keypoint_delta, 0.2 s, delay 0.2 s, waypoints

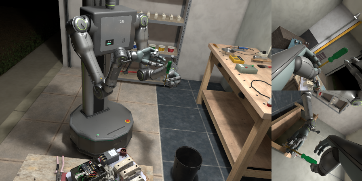R 203 489 1155, 94 9 -33, 33 -2 94, 40, tips 18 27 148, 28 84 149, 7 84 149, -12 48 79, -26 47 70. L 249 596 1148, -70 0 -72, -72 -3 70, 2, tips 18 -45 148, 28 -65 149, 8 -65 149, -12 -51 67, -26 -50 60. Camera 1015, 5 51 86, 99 -10 0

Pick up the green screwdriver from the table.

R499499500499502495502502504t520511499i502517500m501508503r500500503l500500500 L500500499503500497497500504t500490497i499505498m499505498r500500501l501501501
